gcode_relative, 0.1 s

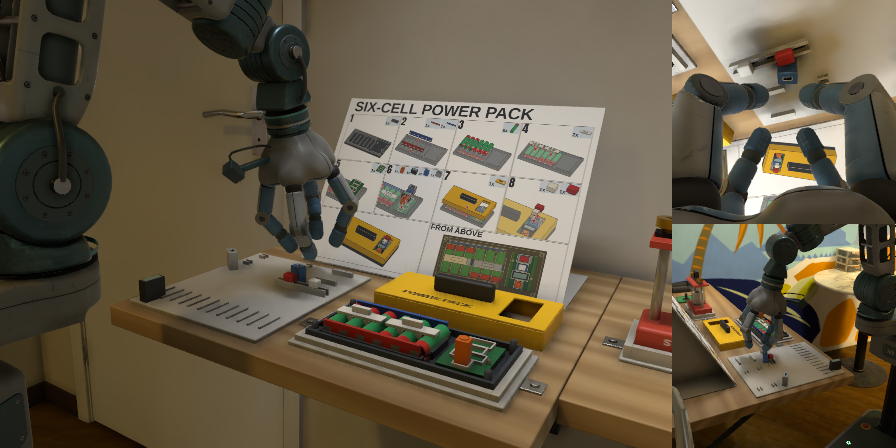R 532 -258 873, 19 -15 -97, 98 14 17, 45, tips 0 -32 157, 32 0 158, 0 32 157, -32 0 157. Base. Camera -248 -485 1095, 94 23 -24, 24 -97 2

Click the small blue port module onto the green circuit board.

G91 G1 X0.0 Y0.0 Z0.0 A0.0 B0.0 C0.0 S45.2
